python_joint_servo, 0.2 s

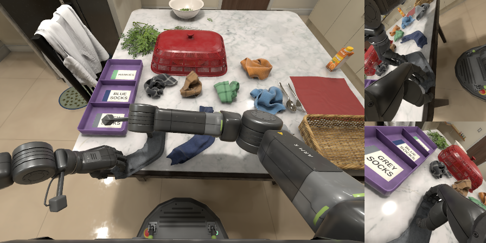R joints 64 -1 -84 91 25 -93 83, 434 125 19, -5 0 -100, 100 5 -5, 56, tips 14 11 124, 21 82 125, 4 82 125, -13 83 122, -27 85 109. L joints 72 87 -104 139 60 -33 -2, 260 235 19, -2 4 -100, -50 86 4, 37, tips 15 -21 124, 21 -73 125, 4 -73 125, -12 -74 122, -27 -75 109. Torso joints 246. Base. Head 0 52. Camera 106 3 561, 55 0 -84, 0 -100 0
right.servo_j([1.112, -0.017, -1.459, 1.591, 0.435, -1.625, 1.447])
right.gripper.move(0.056)
right.move_thumb(0.014, 0.011, 0.124)
right.move_index(0.021, 0.082, 0.125)
right.move_middle(0.004, 0.082, 0.125)
right.move_ring(-0.013, 0.083, 0.122)
right.move_little(-0.027, 0.085, 0.109)
left.servo_j([1.249, 1.520, -1.819, 2.431, 1.044, -0.580, -0.027])
left.gripper.move(0.037)
left.move_thumb(0.015, -0.021, 0.124)
left.move_index(0.021, -0.073, 0.125)
left.move_middle(0.004, -0.073, 0.125)
left.move_ring(-0.012, -0.074, 0.122)
left.move_little(-0.027, -0.075, 0.109)
torso.move(0.246)
base.move(0.000, 0.000, 0.000)
head.move(0.001, 0.906)

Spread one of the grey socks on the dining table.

right.servo_j([1.123, -0.023, -1.474, 1.595, 0.445, -1.627, 1.472])
right.move_thumb(0.015, 0.011, 0.124)
right.move_ring(-0.012, 0.083, 0.122)
right.move_little(-0.028, 0.084, 0.109)
left.servo_j([1.229, 1.547, -1.832, 2.455, 0.975, -0.558, 0.041])
left.move_index(0.021, -0.073, 0.126)
left.move_middle(0.004, -0.073, 0.126)
left.move_little(-0.027, -0.076, 0.109)
head.move(-0.001, 0.904)
